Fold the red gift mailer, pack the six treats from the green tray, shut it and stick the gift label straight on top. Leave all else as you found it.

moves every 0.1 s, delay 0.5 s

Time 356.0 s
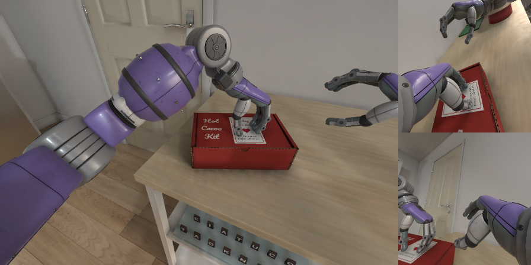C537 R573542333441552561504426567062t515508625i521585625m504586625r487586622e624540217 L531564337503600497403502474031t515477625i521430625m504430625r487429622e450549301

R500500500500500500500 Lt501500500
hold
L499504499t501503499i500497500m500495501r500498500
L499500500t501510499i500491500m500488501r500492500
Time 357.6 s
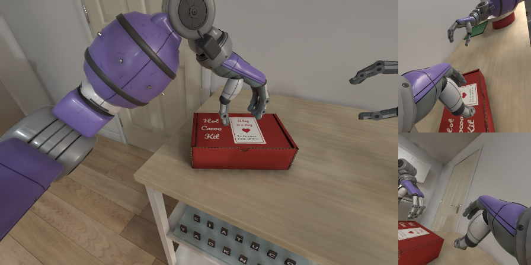C537 R587541335438558552480424561062t515508625i521585625m504586625r487586622e623543224 L521549330505600499406504465063t515493624i521415625m504414625r487415622e442545301

L456496490502488498500
L455498489502488498500
L458499490502489499500
L475499494501493499500
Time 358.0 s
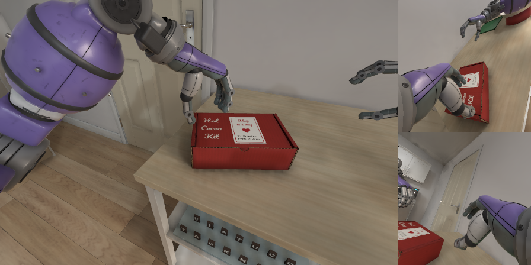C537 R587541335438558552480423561062t515508625i521585625m504586625r487586622e623543224 L505545327508600504413509451063t515493624i521415625m504414625r487415622e424545297

hold
hold
hold
hold
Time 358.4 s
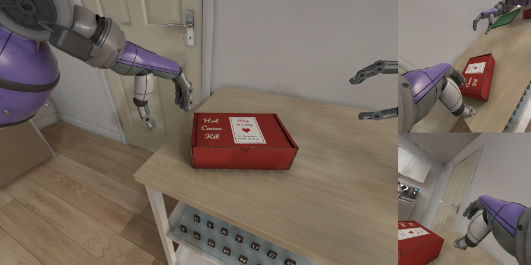C537 R587541335438558552480423561062t515508625i521585625m504586625r487586622e623543224 L483543322510599509426514435063t515493624i521415625m504414625r487415622e407547288

hold
hold
hold
hold
